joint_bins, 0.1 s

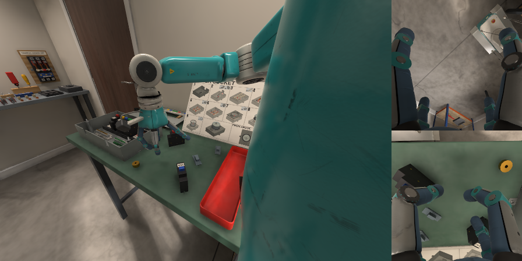R joints 35 59 -45 113 -115 91 -81, 388 -306 124, 1 1 -100, 69 -72 0, 57, tips 0 -32 123, 21 0 123, 0 38 123, -97 0 108. L joints 96 53 -64 83 -77 106 -37, 490 218 448, 0 0 -100, 0 -100 0, 126, tips 0 73 123, 73 0 123, 0 -73 123, -73 0 123. Torso joints 598. Base. Head -60 30. Camera 119 -78 368, 43 -75 -50, -87 -50 0

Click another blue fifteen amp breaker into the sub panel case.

128 128 128 129 128 128 128 114 128 128 128 128 128 128 128 128 128 128 128 128 128 128 128 129 128 128 129 255 128 128 128 128 128 128 128 128 128 128 128 128 128 112 128 128 128 128
